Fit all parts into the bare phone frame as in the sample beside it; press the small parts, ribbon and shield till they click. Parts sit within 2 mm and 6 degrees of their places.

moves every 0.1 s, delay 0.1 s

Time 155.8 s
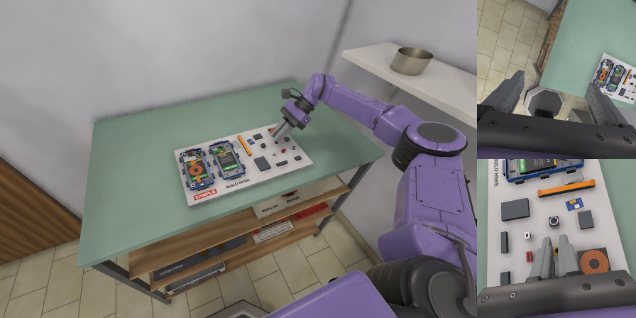C548 R532621385441577475461500592013e593570320 L379538305506594532582477552094e439505235 E478548

R452492492
R444495491
R442499490500501500500
R443502490
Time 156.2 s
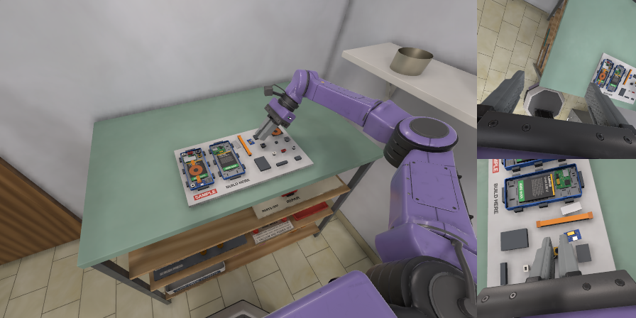C548 R516618383442577475461500592013e588569323 L379538305506594532582477552094e439505235 E478548

R446504491
R454506493
R464508494
R476508496
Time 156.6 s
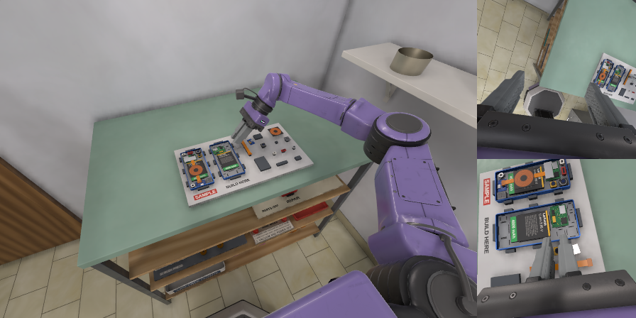C548 R494619379442578475462501592013e577570327 L379538305506594532582477552094e439505235 E478548

R487508498
R495505499
hold
hold
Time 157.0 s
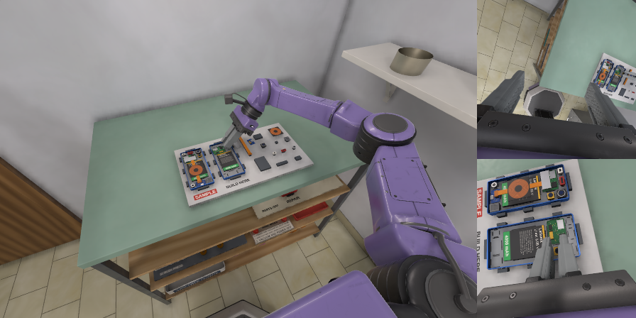C548 R489622378442577476462500593013e575571328 L379538305506594532582477552094e439505235 E478548

hold
R500503501
R501505501
R501506500
R500504500
